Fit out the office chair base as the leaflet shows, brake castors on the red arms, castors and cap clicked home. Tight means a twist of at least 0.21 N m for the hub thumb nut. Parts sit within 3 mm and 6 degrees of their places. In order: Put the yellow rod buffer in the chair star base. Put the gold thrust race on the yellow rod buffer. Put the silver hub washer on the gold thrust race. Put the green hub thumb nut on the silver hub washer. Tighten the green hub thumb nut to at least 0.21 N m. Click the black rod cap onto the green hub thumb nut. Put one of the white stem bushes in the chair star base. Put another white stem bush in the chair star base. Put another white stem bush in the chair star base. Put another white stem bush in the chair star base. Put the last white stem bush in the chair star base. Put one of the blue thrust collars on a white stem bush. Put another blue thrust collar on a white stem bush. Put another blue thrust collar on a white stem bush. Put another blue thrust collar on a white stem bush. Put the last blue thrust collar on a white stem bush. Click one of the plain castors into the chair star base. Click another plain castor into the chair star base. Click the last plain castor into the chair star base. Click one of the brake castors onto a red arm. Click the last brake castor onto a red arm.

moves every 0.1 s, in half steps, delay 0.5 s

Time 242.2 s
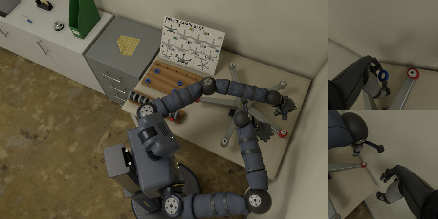C562 R576800367500600500600500494035t515522624i524572626m507572626r490540566l479539560e555762288 L625840402499600500403499475019t517477607i517431608m506455562r490458556l478459551e524792426

hold
hold
hold
hold
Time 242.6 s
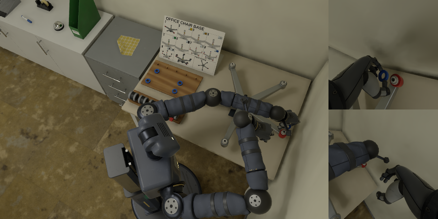C562 R576800367500600500600500494035t515522624i524572626m507572626r490540566l479539560e555762288 L627848394499600500403499475019t517477607i517431608m506455562r490458556l478459551e527797417

hold
L498498502
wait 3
L495506495
L492512489
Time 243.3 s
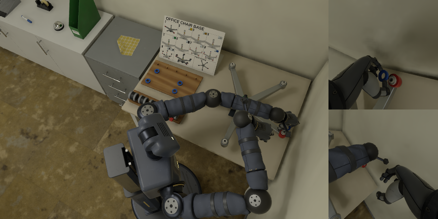C562 R576800367500600500600500494035t515522624i524572626m507572626r490540566l479539560e555762288 L627849394500600500403500475019t517477607i517431608m506455562r490458556l478459551e527798418

L489518484
L489520482
L492520487
L495518495
L498514498
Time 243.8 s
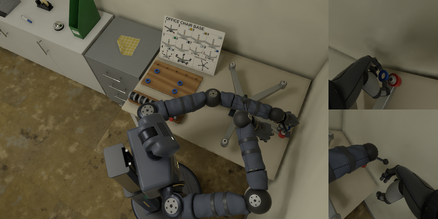C562 R576800367500600500600500494035t515522624i524572626m507572626r490540566l479539560e555762288 L626850393500600500403500475019t517477607i517431608m506455562r490458556l478459551e527798418

L500510500
L500506500
hold
hold
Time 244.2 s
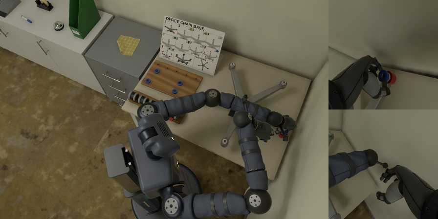C562 R576800367500600500600500494035t515522624i524572626m507572626r490540566l479539560e555762288 L624854391500600500403500475019t517477607i517431608m506455562r490458556l478459551e527800419

hold
hold
hold
hold
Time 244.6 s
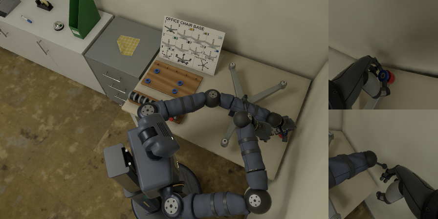C562 R576800367500600500600500494035t515522624i524572626m507572626r490540566l479539560e555762288 L624855391500600500403500475019t517476607i517431608m506455562r490458556l478459551e527801419

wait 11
Lt500493498i501509496r500499500
Lt500497499i500503499
Lt500501500i500499500r500501500
Lt499502500i500498500r500501500
Lt499504500i500497500
Lt499505500i500496500
Lt499505500i499494500m500501505r500502502l500501501
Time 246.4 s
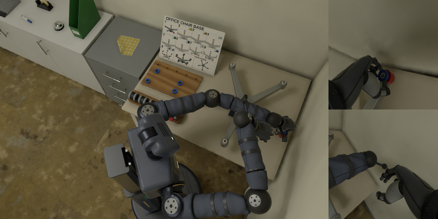C562 R576800367500600500600500494035t515522624i524572626m507572626r490540566l479539560e555762288 L624855391500600500403500475019t517476607i517431608m506455562r490457556l478459551e527801419

Lt500503500i499496500m500501506r500501506l501502505
Lt500501500m500500506r500501505l501501504
Lm500500506l500500505
Lm500500505r500500502l500501504
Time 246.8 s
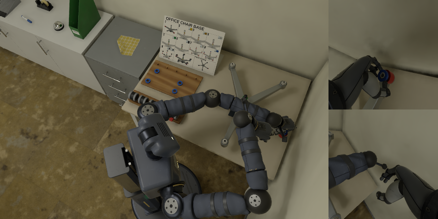C562 R576800367500600500600500494035t515522624i524572626m507572626r490540566l479539560e555762288 L624856391500600500403499475024t516480607i517428608m506455562r490458556l478459551e527801419

Lm500501505r500500502l501501504
L500498500r500500502
L500486500r500500502
L500472500r500500502l500500501
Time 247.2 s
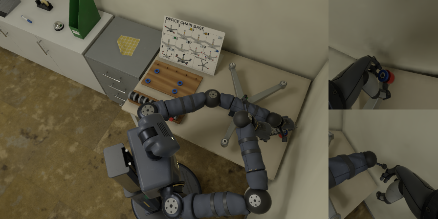C562 R576800367500600500600500494035t515522624i524572626m507572626r490540566l479539560e555762288 L624856391500600500403500475028t516483607i516424608m506456571r490460561l478460556e527801419

L495446505500496500500r500500502e498466511
L488422514500488500500e495454517
L472410538500480500500r500500501e483444542
L452414561500472500500
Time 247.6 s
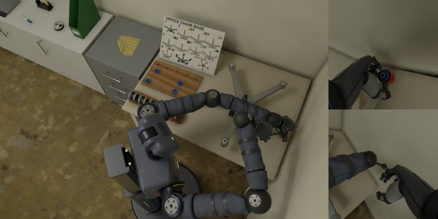C562 R576800367500600500600500494035t515522624i524572626m507572626r490540566l479539560e555762288 L624855391500600500403500475028t516483607i516424608m506457574r490460564l479461559e527801419

L434428583500470500500
L423448593500468500500
L416468598500468502500
L412482597500470502500e438480586
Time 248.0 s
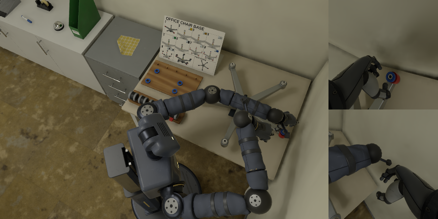C562 R576800367500600500600500494035t515522624i524572626m507572626r490540566l479539560e555762288 L621840394500600500405500467028t516483607i516424608m506457574r490460566l479461560e525792424

L409490596500470502500e430484584
L405496594498468502500e427494578
L403502595498468502500e427502570
L403506593500468502500e422502565
